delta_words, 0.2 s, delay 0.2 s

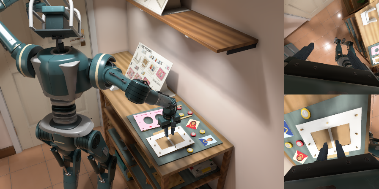R 137 1005 1121, 7 100 2, -92 7 -40, 25. L -636 556 1644, 0 100 0, 95 0 -30, 110. Base. Camera 1879, -1 55 83, 100 1 0

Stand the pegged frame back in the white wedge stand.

R right 2 down 25 near 2 tipaway 1 ccw 1 L right 0 B500500500
